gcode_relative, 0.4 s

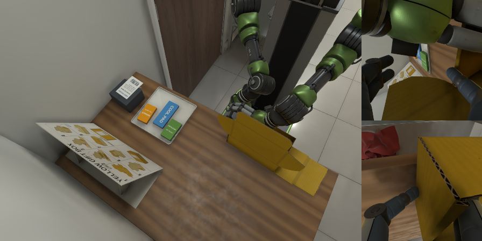R 458 -13 29, 40 22 -89, -8 98 20, 5, tips 0 -11 143, 12 12 145, -12 10 145. L 485 -28 136, 10 -89 -45, 23 47 -86, 80, tips 0 47 145, 12 -51 147, -12 -50 146. Base. Camera 930 103 979, -34 -32 -88, -55 83 -9

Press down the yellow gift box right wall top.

T1 G91 G1 X0.0 Y0.0 Z0.0 A0.0 B0.0 C0.0 S8.7
T1 M100 (thumb) 0.0 -8.6 1.8
T1 M100 (index) 0.0 7.0 2.0
T1 M100 (middle) 0.0 7.0 2.0
T2 G91 G1 X0.4 Y1.3 Z-3.4 A0.0 B0.0 C0.0 S87.5
T2 M100 (thumb) 0.0 3.6 0.1
